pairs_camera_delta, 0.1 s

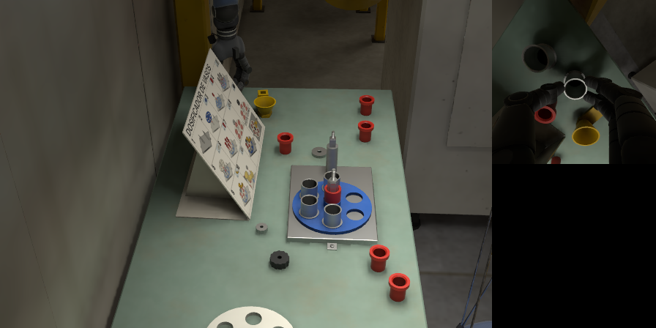R -51 -242 2219, 3 80 60, 78 -39 48, 32, tips 0 -28 176, 15 27 177, -15 27 177. Base. Camera 2009, -3 -80 -60

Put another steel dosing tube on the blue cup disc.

position x=+0 y=-1 z=-1 grip=-16 thumb thumb_x=+0 thumb_y=+21 thumb_z=-8 index index_x=+0 index_y=-18 index_z=-5 middle middle_x=+0 middle_y=-17 middle_z=-5 | base forward=+0 left=+0 turn_left=+0.0
